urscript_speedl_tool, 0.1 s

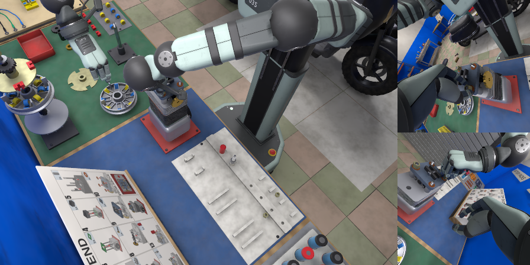R -227 586 490, 1 100 0, 60 0 -80, 11, tips 13 23 104, 13 56 106, 5 37 63, -8 34 56. L -74 620 469, -1 100 0, -15 -1 -99, 2, tips 11 -29 103, 14 -50 105, 5 -38 52, -8 -36 47. Base. Camera 880, 3 88 48, 100 -4 0

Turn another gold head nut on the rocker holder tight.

speedl(in_tool([0.000, 0.000, 0.000, 0.00, 0.00, 0.00]), a=5) # right
rq_move(221) # right
set_thumb([0.000, 0.000, 0.000]) # right
set_index([0.000, 0.000, 0.000]) # right
set_middle([0.000, 0.000, 0.000]) # right
set_ring([0.000, 0.000, 0.000]) # right
speedl(in_tool([0.000, -0.002, -0.004, 0.00, 0.00, 0.00]), a=5) # left
rq_move(255) # left
set_thumb([-0.013, 0.031, 0.010]) # left
set_index([-0.008, -0.055, 0.014]) # left
set_middle([0.000, 0.000, 0.000]) # left
set_ring([0.000, 0.000, 0.000]) # left
set_base([0.000, 0.000, 0.00])
